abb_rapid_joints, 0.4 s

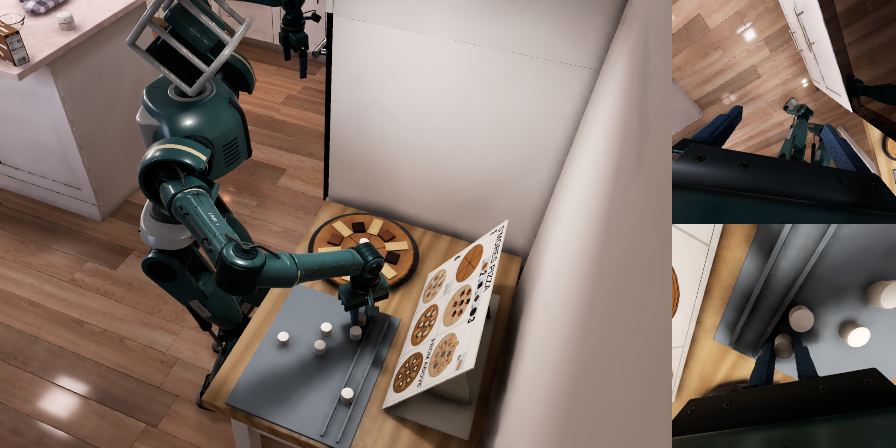R joints 96 55 -115 91 -87 70 -83, 482 -330 32, -1 0 -100, -89 -46 1, 25. L joints 47 131 -36 127 122 -87 40, 221 444 264, 1 0 -100, 52 -85 0, 110. Torso joints 408. Base. Camera 459 -1181 1176, -4 71 -70, 100 8 3
T_ROB_R: MoveAbsJ [95.7,55.4,-115.0,91.3,-86.7,70.0,-83.1], vmax, fine, tool0;
T_ROB_R: g_MoveTo 25.4;
T_ROB_L: MoveAbsJ [46.6,130.9,-36.4,127.3,121.6,-86.6,40.2], vmax, fine, tool0;
T_ROB_L: g_MoveTo 110.0;
Set_torso [407.6];
Set_base [0.0,0.0,0.0];

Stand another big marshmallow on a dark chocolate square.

T_ROB_R: MoveAbsJ [98.5,55.5,-113.5,92.5,-85.5,73.7,-82.4], vmax, fine, tool0;
T_ROB_R: g_MoveTo 22.7;
Set_base [-0.1,-0.2,0.0];
